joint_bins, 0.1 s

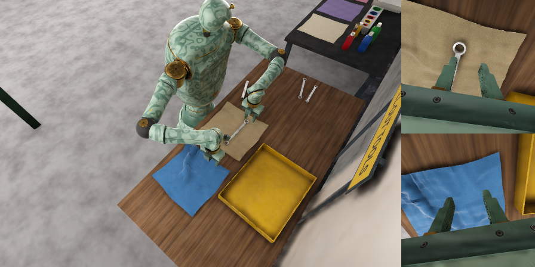R joints 81 75 -73 109 -130 109 -92, 448 -399 105, 0 1 -100, 100 0 0, 48. L joints 90 7 -90 95 114 -108 33, 435 -39 67, 0 -1 -100, 100 2 0, 38. Torso joints 264. Base. Camera 760 -791 1106, -38 40 -83, 77 64 -5

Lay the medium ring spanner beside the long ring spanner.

128 128 128 128 128 128 128 111 129 145 130 138 128 129 123 87 128 128 128 128
